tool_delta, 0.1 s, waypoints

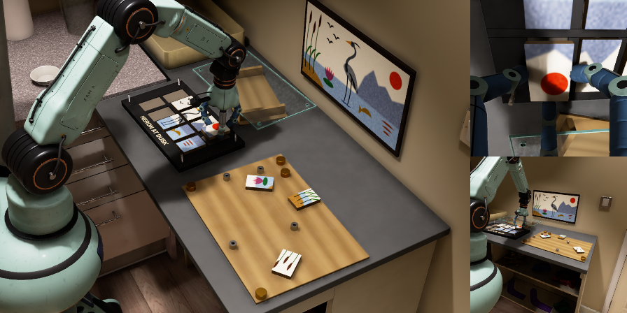R -42 1121 1470, -9 100 4, -5 -4 100, 47, tips 0 -32 147, 29 17 146, -24 14 146. Base. Camera 1171, 0 64 77, 100 0 0

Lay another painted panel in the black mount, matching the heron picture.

R499499509500500503485t500508498i492491497m502498499 B500500500
